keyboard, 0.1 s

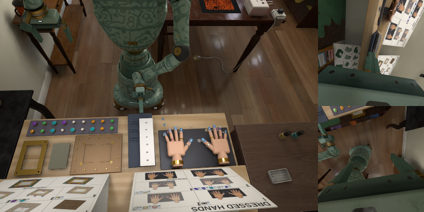R -399 548 595, 1 100 6, -100 1 -6, 110. L -50 889 439, 9 14 -99, 1 -99 -14, 0. Base. Camera 1682, 5 88 47, 100 -5 0

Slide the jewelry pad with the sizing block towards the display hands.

L> s5
